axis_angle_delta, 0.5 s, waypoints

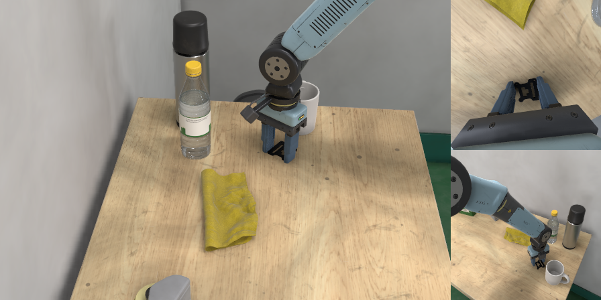R 456 520 12, 0 0 -100, 80 60 0, 45. Camera -588 881 879, 76 -18 -62, -23 -97 0

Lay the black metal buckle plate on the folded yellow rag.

position: -0.3 0.6 3.5; rotation: -0.25 0.86 -0.45 0.1; gripper: 3.2
